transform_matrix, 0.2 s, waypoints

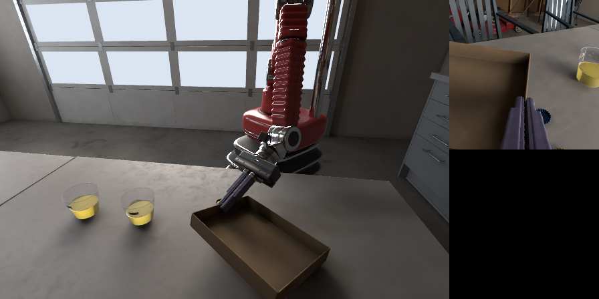R 596 356 773, 88 9 -46, 10 -100 -1, 2. Camera 865 745 1180, -51 -73 -45, -81 58 -1
matrix: 0.460 0.099 0.883 0.596 0.039 -0.995 0.091 0.356 0.887 -0.007 -0.461 0.773; gripper: 0.002

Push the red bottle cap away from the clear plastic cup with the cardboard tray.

matrix: 0.462 0.097 0.882 0.599 0.038 -0.995 0.090 0.357 0.886 -0.008 -0.463 0.783; gripper: 0.000
